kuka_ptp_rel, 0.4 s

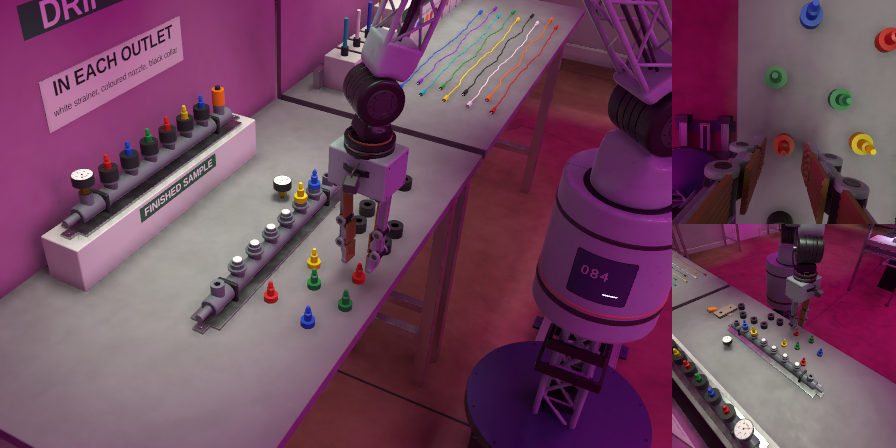R joints 46 33 127 0 20 -40, 441 -426 66, 0 0 -100, -10 -99 0, 41. Torso joints 132. Base. Camera 1437 -4 919, -73 -35 -59, -46 89 4

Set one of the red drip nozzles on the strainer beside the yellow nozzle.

PTP_REL {A1 0.00, A2 3.08, A3 0.69, A4 -0.03, A5 -3.82, A6 0.03}
